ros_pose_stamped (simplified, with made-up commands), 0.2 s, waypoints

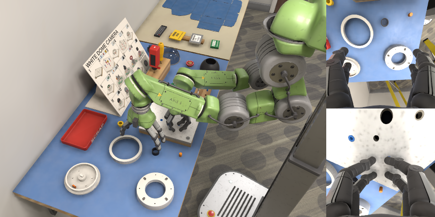R 391 170 50, 1 13 -99, -70 -71 -10, 16, tips 18 -17 147, 18 15 144, -18 16 146, -18 -16 146. L 405 387 192, 0 0 -100, -99 -17 0, 126, tips 18 74 147, 18 -74 147, -18 -74 147, -18 74 147. Base. Camera -27 900 1042, 38 -57 -72, -82 -57 2
right_pose: {position: {x: 0.3914, y: 0.1702, z: 0.0497}, orientation: {x: -0.923, y: 0.378, z: 0.019, w: 0.064}}
right_gripper: {position: 0.0158}
right_thumb: {thumb_x: 0.0184, thumb_y: -0.0166, thumb_z: 0.1470}
right_index: {index_x: 0.0184, index_y: 0.0152, index_z: 0.1442}
right_middle: {middle_x: -0.0184, middle_y: 0.0161, middle_z: 0.1462}
right_ring: {ring_x: -0.0184, ring_y: -0.0163, ring_z: 0.1463}
left_pose: {position: {x: 0.4046, y: 0.3870, z: 0.1916}, orientation: {x: 0.765, y: -0.644, z: 0.002, w: 0.001}}
left_gripper: {position: 0.1261}
left_thumb: {thumb_x: 0.0184, thumb_y: 0.0740, thumb_z: 0.1466}
left_index: {index_x: 0.0184, index_y: -0.0741, index_z: 0.1465}
left_middle: {middle_x: -0.0184, middle_y: -0.0741, middle_z: 0.1465}
left_ring: {ring_x: -0.0184, ring_y: 0.0741, ring_z: 0.1465}
base: {forward: 0.0000, left: 0.0000, turn_left: 0.000}

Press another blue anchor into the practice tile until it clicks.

right_pose: {position: {x: 0.3911, y: 0.1693, z: 0.0398}, orientation: {x: -0.924, y: 0.376, z: 0.023, w: 0.064}}
right_gripper: {position: 0.0189}
right_thumb: {thumb_x: 0.0184, thumb_y: -0.0167, thumb_z: 0.1460}
right_index: {index_x: 0.0184, index_y: 0.0181, index_z: 0.1482}
right_middle: {middle_x: -0.0184, middle_y: 0.0156, middle_z: 0.1463}
right_ring: {ring_x: -0.0184, ring_y: -0.0162, ring_z: 0.1462}
left_pose: {position: {x: 0.4059, y: 0.3876, z: 0.1909}, orientation: {x: 0.765, y: -0.644, z: 0.001, w: 0.002}}
base: {forward: 0.0002, left: 0.0001, turn_left: 0.000}
